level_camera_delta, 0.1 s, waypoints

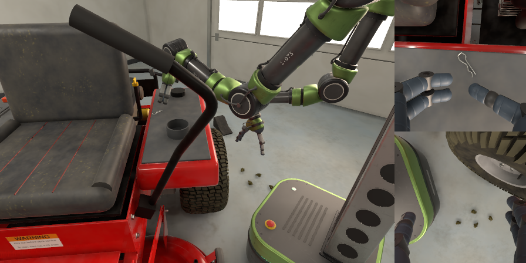R 255 677 912, -10 99 -6, -66 -2 75, 126, tips 0 -75 146, 12 74 147, -12 74 147. L -157 425 888, -30 93 -22, -7 21 98, 20, tips 0 19 129, 12 -18 131, -12 -18 131. Camera 1145, -1 54 84, 100 1 0

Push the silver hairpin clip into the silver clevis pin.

R500499500500500500500 L481513497525445484501t500501500i500500500m500500499
